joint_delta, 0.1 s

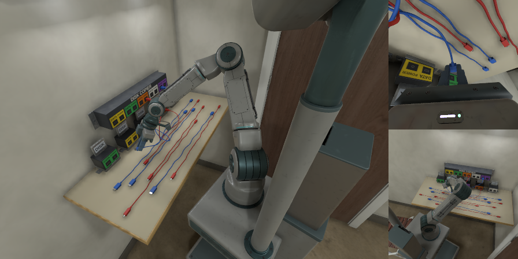R joints 48 43 70 120 -39 26 -19, 539 132 70, 26 44 -86, -86 51 0, 16. Torso joints 472. Base. Camera -93 442 676, 52 -58 -62, -77 -64 -4

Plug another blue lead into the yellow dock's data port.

R468446439512510442586484 B500500500
